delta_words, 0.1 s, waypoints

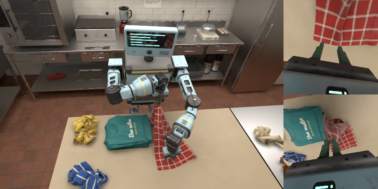R 143 859 875, 0 100 -1, 98 0 20, 11. L 218 1091 579, 0 100 0, 98 0 19, 45. Base. Camera 2004, 2 67 75, 100 -3 0

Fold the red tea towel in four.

R up 19 tipaway 0 close 4 L left 26 down 18 away 9 ccw 1 B500501500
